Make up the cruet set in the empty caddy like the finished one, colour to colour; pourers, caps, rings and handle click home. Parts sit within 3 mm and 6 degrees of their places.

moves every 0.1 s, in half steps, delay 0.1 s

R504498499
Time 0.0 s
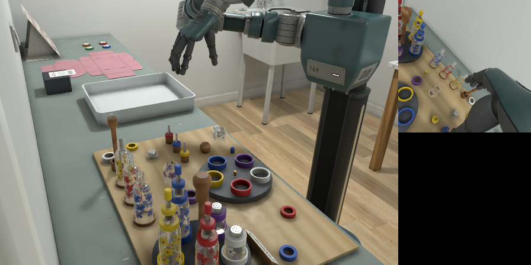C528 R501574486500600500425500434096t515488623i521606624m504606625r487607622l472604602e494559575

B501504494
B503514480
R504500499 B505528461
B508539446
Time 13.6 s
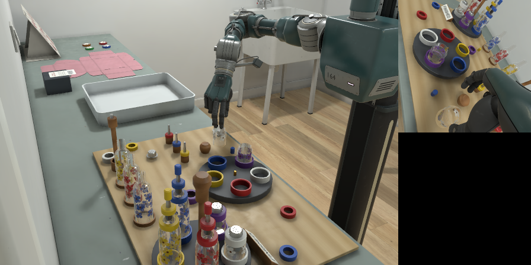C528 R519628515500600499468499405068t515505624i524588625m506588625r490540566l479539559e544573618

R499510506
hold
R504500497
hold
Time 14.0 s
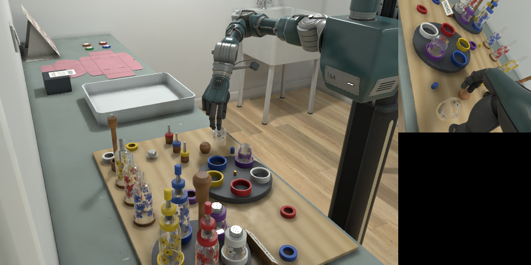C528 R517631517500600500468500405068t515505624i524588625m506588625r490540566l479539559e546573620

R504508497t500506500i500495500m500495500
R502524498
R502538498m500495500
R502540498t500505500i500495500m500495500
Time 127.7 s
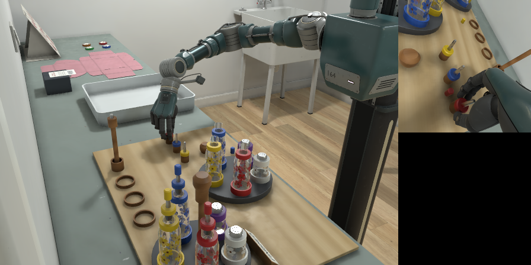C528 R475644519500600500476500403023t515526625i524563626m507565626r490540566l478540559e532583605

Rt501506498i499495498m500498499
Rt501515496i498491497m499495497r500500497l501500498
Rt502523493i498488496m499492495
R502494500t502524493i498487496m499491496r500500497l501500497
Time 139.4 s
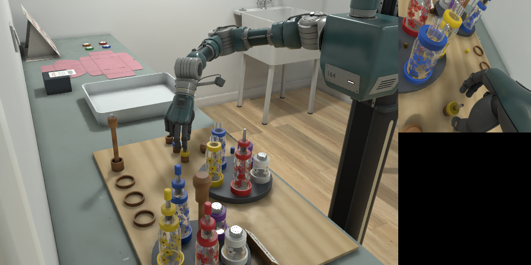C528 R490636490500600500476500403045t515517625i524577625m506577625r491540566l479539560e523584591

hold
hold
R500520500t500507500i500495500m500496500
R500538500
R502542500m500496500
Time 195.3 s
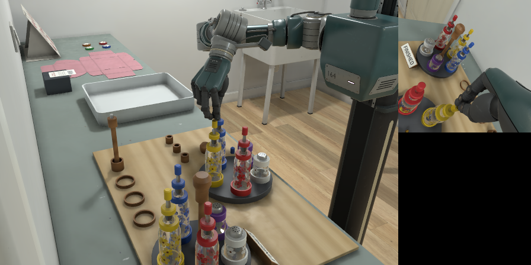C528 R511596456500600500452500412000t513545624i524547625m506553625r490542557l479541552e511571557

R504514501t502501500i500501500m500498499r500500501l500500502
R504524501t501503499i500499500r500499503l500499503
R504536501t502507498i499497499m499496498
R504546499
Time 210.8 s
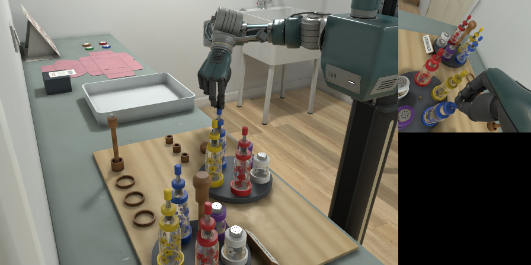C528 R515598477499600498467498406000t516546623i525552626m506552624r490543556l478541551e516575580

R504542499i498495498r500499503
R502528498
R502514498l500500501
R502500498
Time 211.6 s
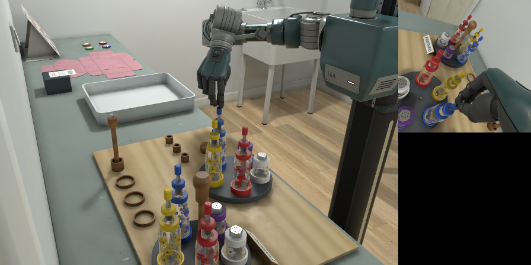C528 R515596477500600500468500405000t515545623i524551626m506552625r490542560l478541555e516574578

Rt501509497m500495498
R502496500r500500498l500500499
R498482498500502500500t501500499i500501499m500502499r500500501l500500501
R487466498t500484501i502516501m501515500r500499504l501498503
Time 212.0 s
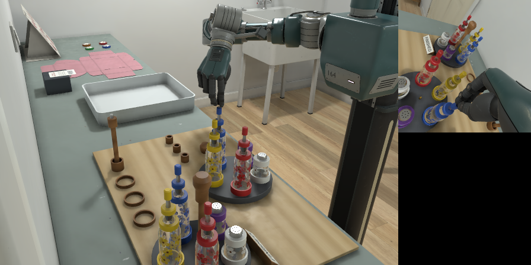C528 R515596477500600500468500405000t515546624i524551626m506552625r490542559l479540554e516573579

R461468499500504502500t500473501i501521500m500518500l501497504
R435480501500506502500t500474501i500521500m500521501l501498503
R413492503500506500500i499513499r500500502l500500502
R401502503500506500500r500500502
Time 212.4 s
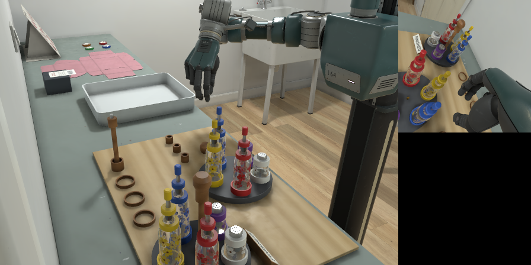C528 R504590477500600500464500407036t515521625i524572626m506572625r490541563l479538557e516571578

R397508502500506500500r500500502
R397510502500506502500r500500502l500501501
R399512501500506502500
R399514501500506502500e494498475
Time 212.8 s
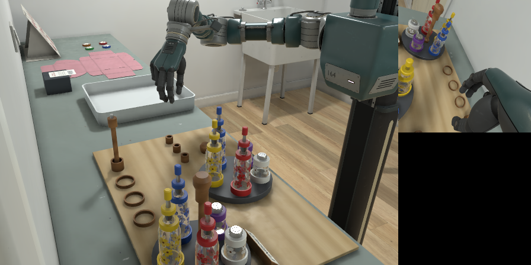C528 R481592478501600500460500408044t515517624i524576626m506576626r490541565l479539559e515572574

R399514501500508502500l500500501
R397512502500508502500
R399518503500506502500
R403520503500506502500
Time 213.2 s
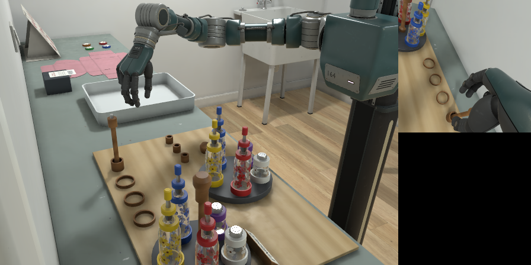C528 R459595478501600500456501410044t515517624i524576626m506576626r490541566l478539560e513571566

R417524502499506504500
R435526501499506504500
R460528501500504502500
R480526500500504502500
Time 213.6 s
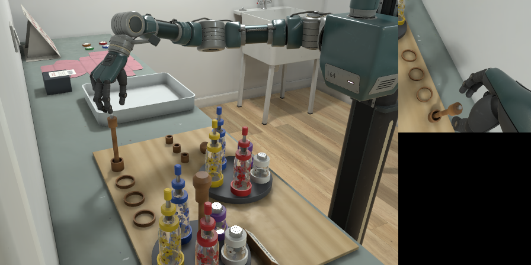C528 R443600479500600500453500412044t515517624i524576626m506576626r490541566l478539560e511571556

R494516499
hold
hold
hold
hold
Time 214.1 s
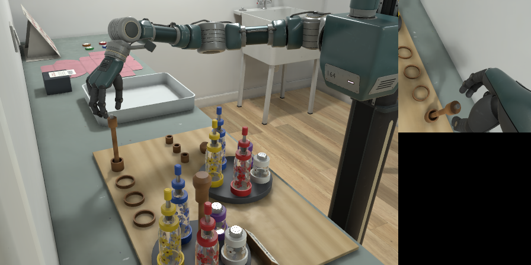C528 R440604479500600500451500413044t515517624i524576626m506576626r490541566l478539560e511572553

hold
R504520499t500505500i500495500m500495500
R506540501
R506544501t500505500i500494500m500495500
R504530499t500504500i500494500m500494500
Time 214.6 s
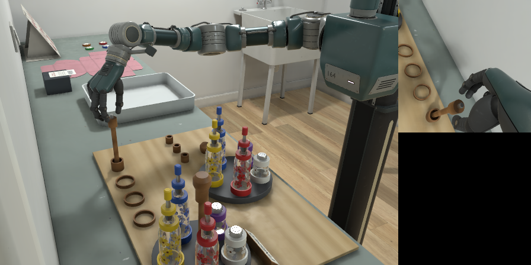C528 R440608479500600500451500413037t515520624i524573626m506573626r490541566l478539560e512575554

R504514499t500504500i500494500m500495500
Rt500504500i500494500m500494500
Rt500505500i500494500m500494500
R502500500t500505500i500494500m500494500
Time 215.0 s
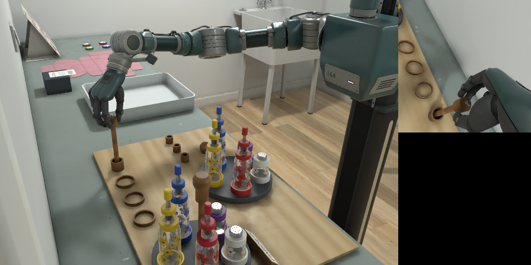C528 R440612479500600500451500413026t515525625i524566626m506567626r490541566l478539560e512577554

Rt500505500i500494500m500494500
Rt500503499i499498499m500498499
Rt501510497i499496498m500496498r500500498l501500498
R504500499t501517495i498494497m500494496r500500497
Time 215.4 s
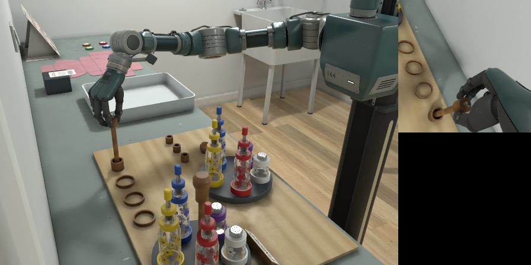C528 R440612479500600500451500413020t515527625i524561626m506562626r490541566l478539560e512577554

R504496499t501519494i499492497m500492496l501500497
R504476499t501518495i499491498r500500497l501500497
R504454499t501517495r500500497e495472495
R508432499l501500498
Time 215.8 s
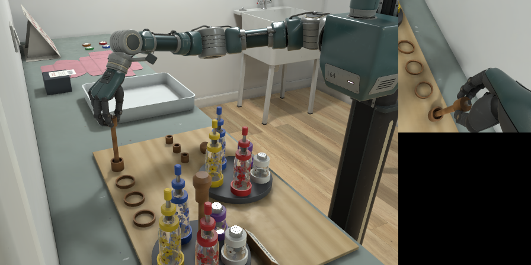C528 R440611479500600500451500413018t515529624i524561625m506562625r490541563l479539557e512576554

R514418498i498491497r500500497l500500498
R535410494
R561414487r500500497l500500498
R581426486
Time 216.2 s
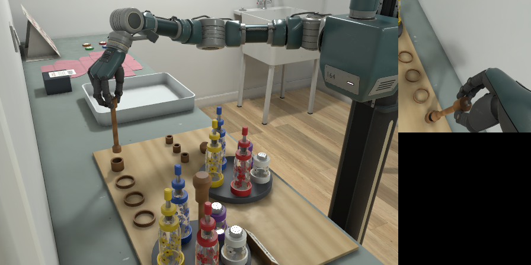C528 R443595478500600500451500413018t515529624i524561626m506562625r490540560l479539554e511568555

R593440484
R600454480i498492497r499501498l500501499e503484530
R606462479
R608468479
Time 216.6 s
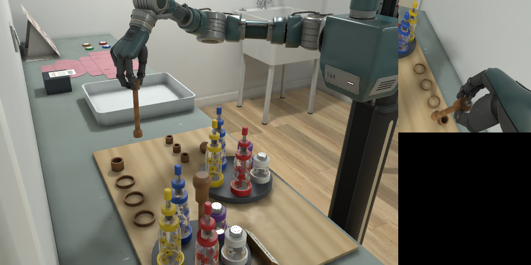C528 R459583476499600500451500413018t515529624i524561626m506562625r491540558l479539553e512565563

R608474479r500502499l500501499
R608476479
R608476481
R608474481e501478494
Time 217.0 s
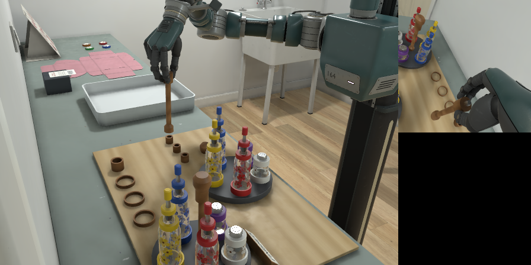C528 R484576471499600500451499413018t515529624i524561625m506562625r490542556l478541551e512563566

R608474479500498498500
R610484479
R608498479
R596530481
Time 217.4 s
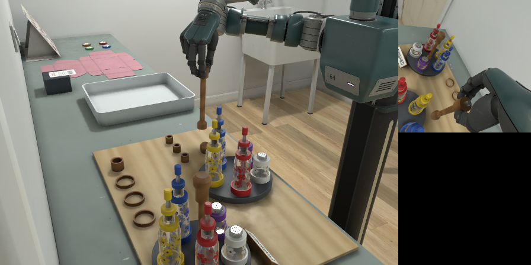C528 R507571467499600500452500412018t515529624i524561625m506562625r490543556l478541551e512559564

R581560486
R559586490
R539596493
R524592496
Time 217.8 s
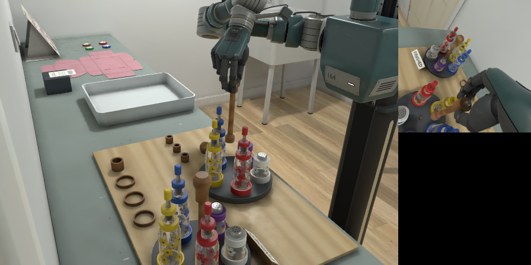C528 R524583464499600500452500413018t515529624i524561625m506562625r490543556l478541551e512563561

R514578500e502534514
R508558499e502522514
R504540499e503522506
R502520500e502516502
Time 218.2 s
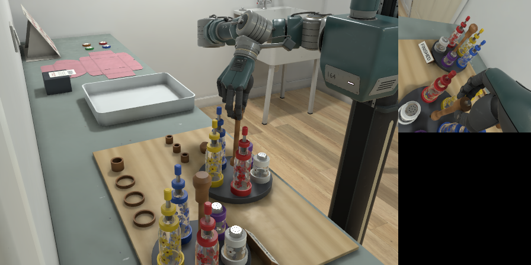C528 R527600464500600500452500412018t515529624i524561625m506562625r490543556l478541551e512570562

R502506500
R502498500500500500500
hold
hold
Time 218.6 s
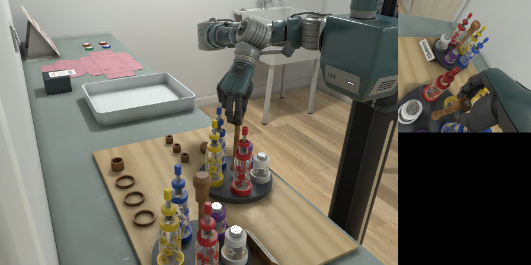C528 R527602464500600500452500412018t515529624i524561625m506562625r490543556l478541551e512572563

R503502495
R505504495
R507508495
R506510497
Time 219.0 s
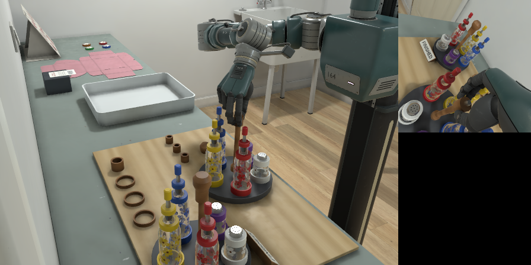C528 R527603463500600500452500413018t515529624i524561625m506562625r490543556l478541551e512573562

R504510499
R502510500
R502512500
R502512500
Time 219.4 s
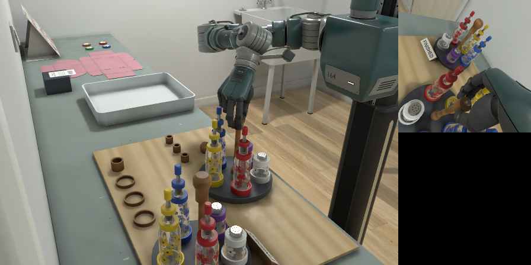C528 R527606463500600500452500412018t515529624i524561625m506562625r490543556l478541551e512574562

R502510500
R504510499
R504510499
R502498500
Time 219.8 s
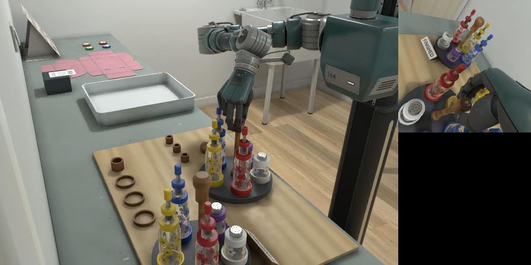C528 R527607463500600500452500413018t515529624i524561625m506562625r490543556l478541551e512575563

R502498500
hold
hold
hold
hold
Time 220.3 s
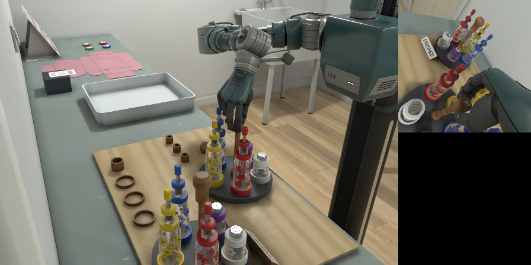C528 R527607463500600500452500413018t515529624i524561625m506562625r490543556l478541551e512575563

Rt500515496i499493498m500494498l500501500
R502498500t500506498i500497499m500497499
R502496500t500499500i500501500m500501500l500499500
R502492500t500499500l500499500
R504480499t500499500i499502500m500502500
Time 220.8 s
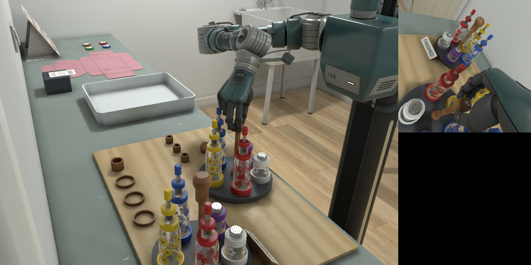C528 R527607463500600500452500413019t515528624i524561625m506563625r490543556l478542551e512575563

R504468499t500498500i500502500m500502500
R500466500t500497500i500504500m500503500
R498472502i500503500
R498482502t500499500i500504500m500503500r500499502l500500503
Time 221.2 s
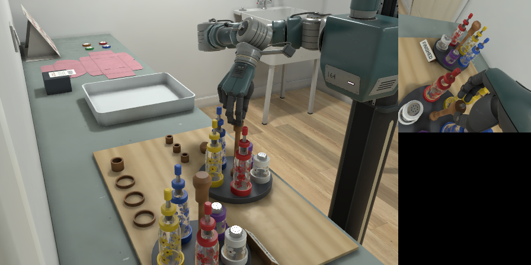C528 R527602464500600500452500412025t515525624i524564625m506565625r490543556l478541551e512573562

Rt500501500r500498506l501499503
Rt500501500r500499505l501499506
Rr500499503
Rr500500502l501499504
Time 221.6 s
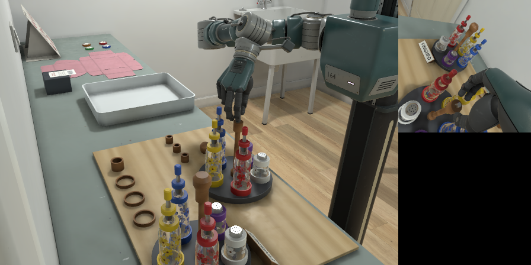C528 R527599464500600500452500413028t515525624i524568625m506568625r490541561l478540555e512571562

Rr500500502
Rr500500502l500500502
Rt500502500i500497500m500498500r500499504
Rt500505500i500495500m500495500r500499503l500500501
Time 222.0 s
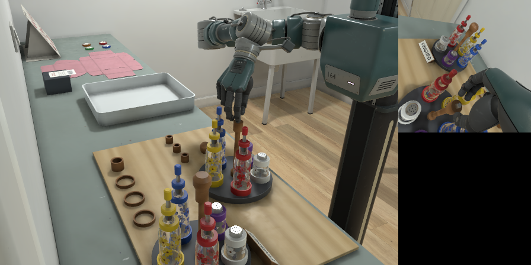C528 R527600464500600500452500413028t515525624i524568625m506568625r490541563l479539559e512571562

R502502500i500495500
R502504500t500504500i500494500m500495500
Rt500504500i500494500m500495500
R504502497t500504500i500494500m500495500
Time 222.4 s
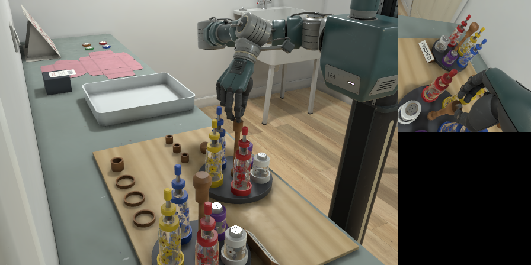C528 R527600464500600500452500412019t515530624i524563626m506563625r490540566l478539560e512572562

R504502497t500504500i500494500m500495500
R504502499t500504500i500494500m500495500
R502502500t500504500i500494500m500495500
R502504500t500504500i500495500m500495500
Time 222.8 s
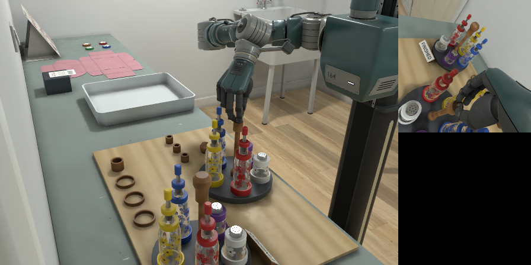C528 R527601464500600500452500412008t515534624i524556626m506557625r490540566l478539560e512572562

R502504500t500504500m500495500
R504510499t500503499i499497499m500499499
R504518499t500507497i498496498m500498498r500501498l500500498
R504522499t501512495i498495497m500497497r500500497l501500497
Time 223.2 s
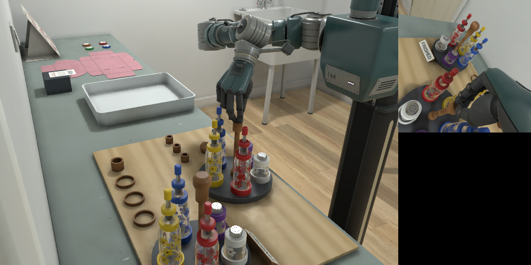C528 R527601464500600500452500413002t515536625i524552626m506553626r490540566l478539560e512573563

R502528502
R502532502t501512496i499494497m499496498r500500497l501501497
R503538504i499494498r500500497
R503542504l501501498
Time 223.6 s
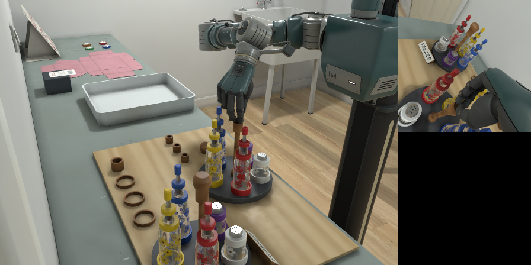C528 R527602464499600498452498413002t515535624i524552625m506552624r490540563l479539557e512574563

R503546504m500497499r500500497l500500498
Rt500508498i499496499m501499500l500500498
hold
Rr499501499l500501499
hold
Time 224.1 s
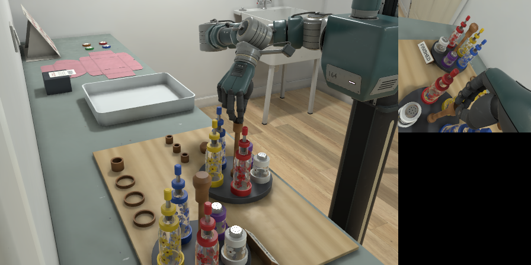C528 R527602464499600497451497413002t515535624i524551625m506552624r490540559l479540553e512574563

R503544504t501509498r500501500l500500501
R502524502t501506499i499500500m500502500r500500501
R502502502t500500499i500507501m500507501r500500502l501498503
R502496502t500496500i500512500m500511501r500499506l501499506
R502492500t500494500i500513500m500511501
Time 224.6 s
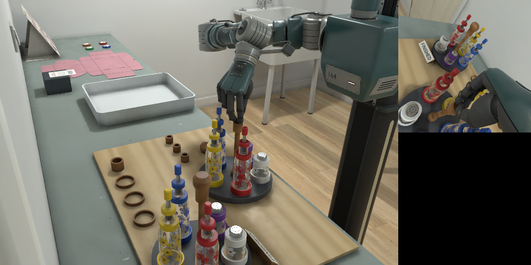C528 R527602464500600499451499413003t515535624i524552626m506554624r490541560l478540554e512573563

Rt500495500i500512499m500507500r500500504l500500503
Ri500504500m500502500r500500502l500500501
R504498499t500499500
hold
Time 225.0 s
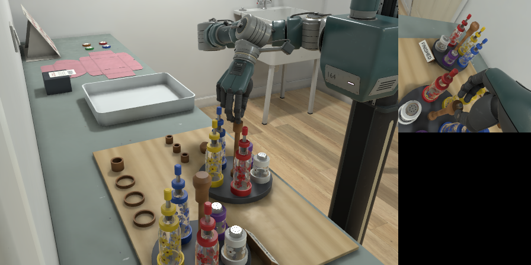C528 R527601464500600500452500413021t515529624i524565625m507564625r490540565l479539559e512573562

R502498500t500497500i500502500m500503500
R502482500t500492500i500508500m500509500
R500464502t500487500i500513500m500514500e499474504
R493454517500498500500t500486500i500514500m500514500
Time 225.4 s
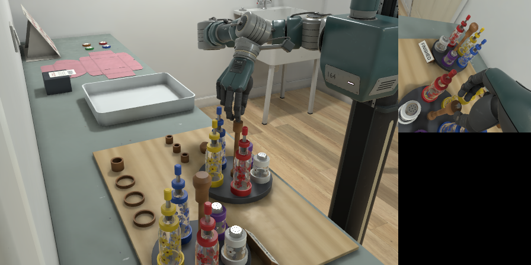C528 R527599464500600500452500413025t515527624i524567625m507567625r490540566l479539559e512572562

R483456540
R471470564500498500500
R463488580500496500500
R458504585
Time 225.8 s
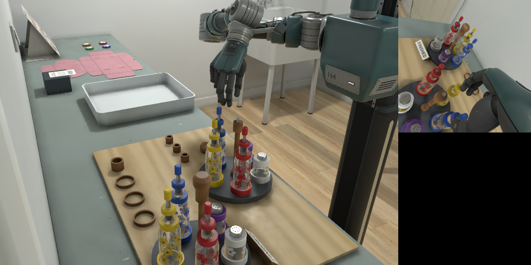C528 R521591474500600500453500412053t515513624i524581625m507581625r490540566l479539559e513567571

R458516585500498500500
R461530580500498500500
R466546573500496500500
R470564562
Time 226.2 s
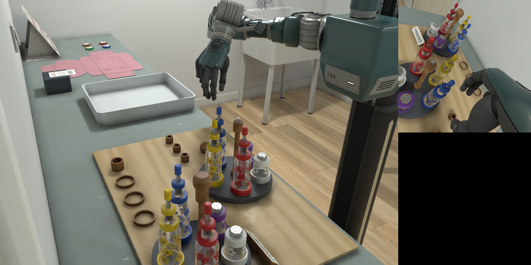C528 R512595492500600500455500411053t515513624i524581625m507581625r490540566l479539559e521571591

R476576551502498500500
R484586537502498500500
R488592526500496502500
R495596517e522514523
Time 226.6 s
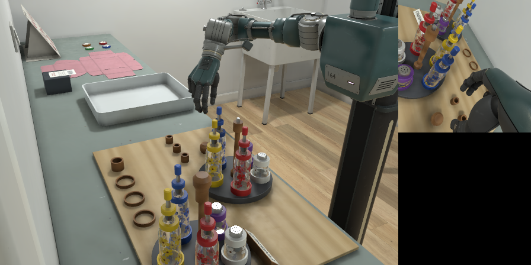C528 R507612502501600500457500410053t515513624i524581625m507581625r490540566l479539559e530575604

R498596511500498500500
R499584506500498500500
R502572502
R504552499500498500500
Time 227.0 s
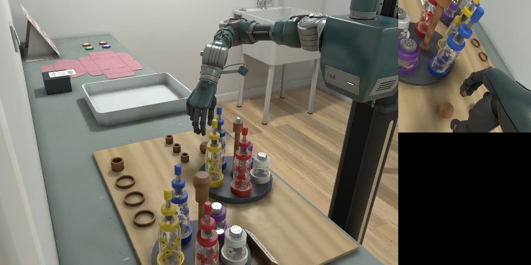C528 R506631505500600500459500409053t515513624i524581625m507581625r490540566l479539559e534579607

R504538499500498500500
R502520500
hold
hold
